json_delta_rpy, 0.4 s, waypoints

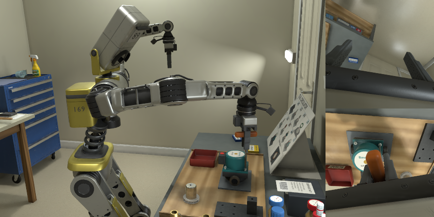R 573 -235 178, 0 0 -100, 1 -100 0, 17. L 311 448 404, 0 0 -100, 0 100 0, 110. Base. Camera 288 -1325 615, -1 97 -25, 100 0 -4

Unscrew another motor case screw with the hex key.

{"right": {"position": {"x": 0.6, "y": 0.1, "z": -0.8}, "rotation": {"roll": 0.0, "pitch": 0.0, "yaw": -48.5}, "grip": 0.00}, "base": {"forward": -0.1, "left": 0.0, "turn_left": 0.0}}
